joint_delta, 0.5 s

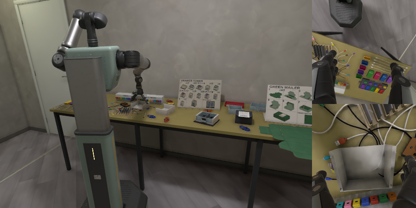R joints 80 9 -111 43 -67 12 63, 647 -143 58, -4 4 -100, 43 90 2, 126, tips 0 -96 131, 23 95 133, 0 95 134, -23 94 133. L joints 153 -17 146 132 32 28 81, 403 329 336, 0 1 -100, 0 100 1, 126, tips 0 76 145, 23 -74 147, 0 -74 147, -23 -74 147. Torso joints 826. Base. Camera -1153 -531 659, 94 11 -32, 11 -99 -4

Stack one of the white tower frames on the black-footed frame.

R481486492470515503490500t500501500i500500500m500500500r500501500 B500500500
